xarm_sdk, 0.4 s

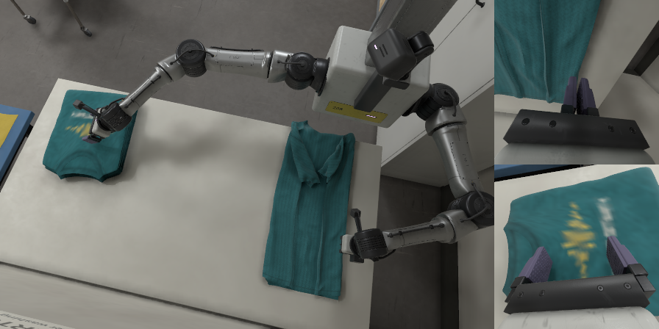R 367 -925 90, 11 -75 -65, -99 -14 0, 92. L 563 61 102, 0 0 -100, -8 100 0, 6. Base. Camera 733 -280 1138, -33 -5 -94, -25 97 3
right.set_servo_cartesian([367.1, -924.7, 90.0, -179.9, -49.3, -82.0])
right.set_gripper_position(834)
left.set_servo_cartesian([562.8, 60.8, 101.7, -179.9, -0.2, -175.7])
left.set_gripper_position(50)
base.move(0.0, 0.0, 0.0)

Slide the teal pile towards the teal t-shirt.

right.set_servo_cartesian([374.3, -973.9, 85.8, -180.1, -51.3, -81.9])
left.set_servo_cartesian([562.7, 61.1, 101.4, -179.9, -0.3, -175.7])
left.set_gripper_position(70)
